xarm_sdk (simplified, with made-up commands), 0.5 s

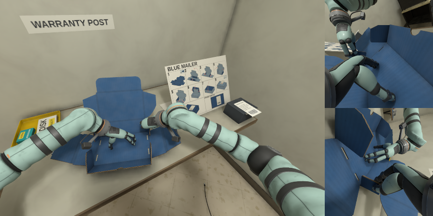R 587 -38 67, 59 0 -80, 7 100 5, 0, tips 12 32 104, 20 42 105, 3 44 105. L 540 81 13, 1 -2 -100, -9 100 -2, 81, tips 13 8 103, 18 -89 104, 4 -90 105. Base. Head -10 30. Camera 172 -16 519, 75 -15 -64, -18 -98 3
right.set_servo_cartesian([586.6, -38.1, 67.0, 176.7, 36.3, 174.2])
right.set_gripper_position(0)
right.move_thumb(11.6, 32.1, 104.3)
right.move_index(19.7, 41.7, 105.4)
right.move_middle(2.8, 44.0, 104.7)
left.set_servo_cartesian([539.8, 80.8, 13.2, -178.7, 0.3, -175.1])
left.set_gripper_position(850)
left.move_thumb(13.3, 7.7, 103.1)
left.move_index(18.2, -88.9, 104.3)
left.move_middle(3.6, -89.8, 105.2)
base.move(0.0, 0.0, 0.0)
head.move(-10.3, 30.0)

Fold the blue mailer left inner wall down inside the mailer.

right.set_servo_cartesian([565.2, -38.2, 50.1, 176.9, 35.9, 174.4])
right.move_thumb(16.8, 49.2, 97.9)
right.move_index(16.8, 29.7, 100.4)
right.move_middle(3.4, 40.6, 102.8)
left.set_servo_cartesian([538.9, 81.5, 10.7, -180.1, -0.1, -175.2])
left.set_gripper_position(835)
left.move_thumb(13.0, 4.7, 103.8)
left.move_index(18.1, -88.8, 104.5)
left.move_middle(4.6, -84.8, 106.9)
base.move(0.1, 0.2, 0.0)
